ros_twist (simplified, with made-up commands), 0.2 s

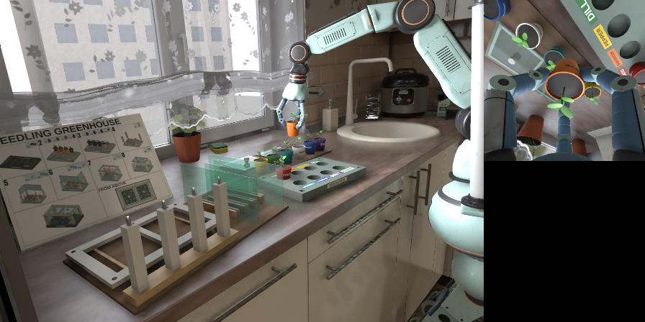R 517 217 176, 16 -1 -99, -25 97 -5, 45, tips 0 -30 146, 26 16 146, -27 15 146. Base. Camera -251 1159 397, 72 -63 -28, -67 -74 -7

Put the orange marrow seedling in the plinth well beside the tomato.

twist: {linear: {x: -0.160, y: 0.166, z: -0.073}, angular: {x: -0.05, y: -0.01, z: -0.05}}
gripper: {position: 0.030}
thumb: {thumb_x: 0.000, thumb_y: 0.000, thumb_z: 0.000}
index: {index_x: 0.000, index_y: 0.000, index_z: 0.000}
middle: {middle_x: 0.000, middle_y: 0.000, middle_z: 0.000}
cmd_vel: {linear: {x: 0.000, y: 0.000}, angular: {z: 0.00}}
